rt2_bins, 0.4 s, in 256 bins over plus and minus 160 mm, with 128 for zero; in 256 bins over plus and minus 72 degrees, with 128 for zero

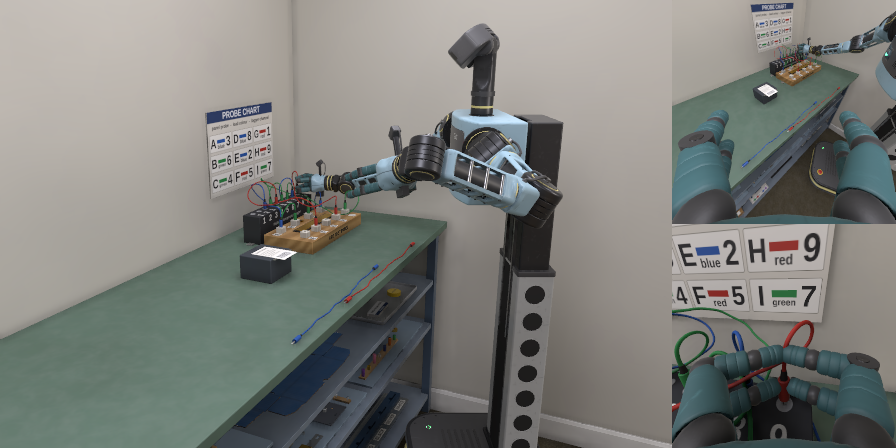R 629 -640 147, 96 -26 -5, -26 -96 0, 0, tips 19 -6 107, 19 5 107, -19 10 107, -19 -10 107. L 361 461 392, 31 -86 -40, -94 -34 0, 112, tips 19 66 131, 19 -66 131, -19 -66 131, -19 66 131. Base. Camera 442 1759 685, 1 -96 -28, -100 -1 0

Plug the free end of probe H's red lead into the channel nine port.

0 127 128 120 128 128 128 255 128 128 128 128 128 128 128 128 128 128 128 128 128 129 128 128 128 128 0 128 128 128 128 128 128 128 128 128 128 128 128 128 128 128
